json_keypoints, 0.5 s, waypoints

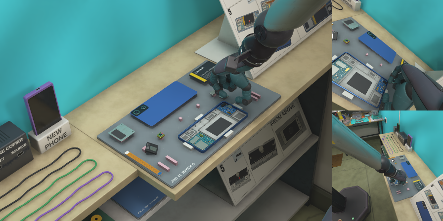R 596 -159 33, -12 -1 -99, 99 11 -12, 15, tips 16 24 106, 17 65 108, 6 44 74, -10 40 66, -21 39 59. Camera -85 541 834, 61 -46 -64, -64 -76 -6
{"arm": {"points": [610.9, -157.5, 151.9, 578.9, -160.5, 34.9, 613.9, -156.7, 30.6], "thumb": [16.5, 24.0, 106.4], "index": [17.4, 65.4, 107.7], "middle": [6.2, 43.6, 73.8], "ring": [-9.7, 40.4, 66.1], "little": [-21.0, 39.1, 59.2]}}

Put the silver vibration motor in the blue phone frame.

{"arm": {"points": [654.9, -170.6, 148.7, 641.1, -172.4, 28.7, 668.8, -168.3, 28.7], "thumb": [17.4, 29.9, 106.5], "index": [17.9, 61.2, 107.3], "middle": [6.2, 43.6, 74.0], "ring": [-10.7, 40.4, 66.1], "little": [-21.0, 39.1, 60.1]}}
